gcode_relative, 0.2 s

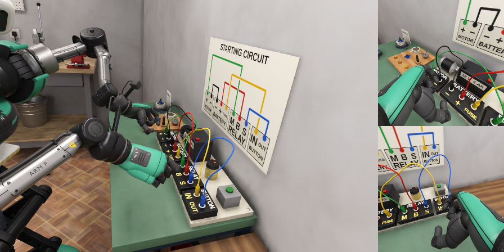R 559 -61 121, 18 59 -79, 96 -29 0, 26, tips 16 19 106, 16 75 108, 6 44 74, -10 40 66, -21 39 60. L 528 200 110, 62 -17 -77, -26 -96 0, 27, tips 16 -18 106, 16 -77 107, 7 -44 74, -10 -40 66, -21 -39 59. Base. Camera 587 -563 482, 7 91 -41, 100 -3 9

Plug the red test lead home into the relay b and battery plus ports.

T1 G91 G1 X-10.6 Y-6.8 Z5.6 A-1.8 B0.2 C2.5 S26.3
T2 G91 G1 X-29.7 Y21.8 Z10.2 A0.2 B1.8 C-12.4 S26.7
